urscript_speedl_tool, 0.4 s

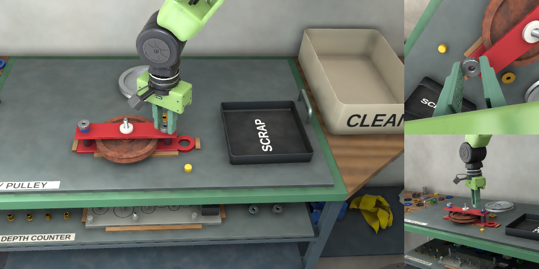R -57 667 722, 0 100 0, -89 0 47, 25. Camera 775, 3 68 73, 100 -4 0

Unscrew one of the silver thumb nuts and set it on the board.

speedl(in_tool([0.083, -0.041, 0.106, 0.00, 0.01, 1.41]), a=5)
rq_move(255)
